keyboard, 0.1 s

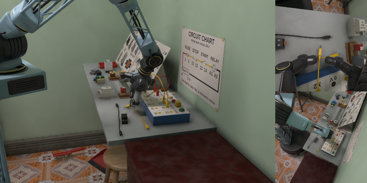R -32 516 1316, -34 88 33, -6 -37 93, 19, tips 0 -23 158, 30 125 156, 0 20 160, -30 125 156. Camera 565, 0 34 94, 100 0 0

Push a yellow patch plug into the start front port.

> f1
